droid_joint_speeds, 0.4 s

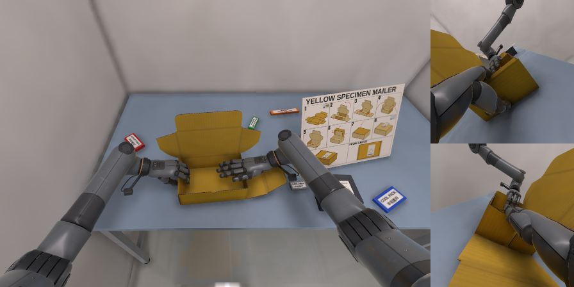R joints 29 22 -23 58 92 -79 -82, 520 -105 789, -19 36 -91, 6 93 36, 27, tips 54 104 74, 33 143 96, 6 153 102, -22 144 96. L joints 14 25 -14 78 91 -72 -85, 513 127 807, 5 -44 -90, -10 89 -44, 19, tips 17 -29 125, 25 -68 125, 6 -61 122, -14 -63 121. Torso joints 742. Base. Head 0 50. Camera 124 -1 1493, 64 0 -76, 0 -100 0

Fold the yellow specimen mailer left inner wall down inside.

[0.05, -0.03, 0.00, -0.13, 0.01, -0.02, -0.03, 0.73, -0.002, 0.003, 0.000, 0.000, 0.000, 0.000, 0.000, 0.000, 0.000, 0.000, -0.003, 0.001, 0.00, 0.09, -0.26, 0.32, -0.45, 0.17, 0.47, 0.81, -0.009, 0.064, 0.020, 0.001, -0.020, 0.003, 0.000, -0.027, 0.013, 0.000, -0.007, 0.001, 0.000, 0.000, 0.000, 0.000, 0.00, 0.00]
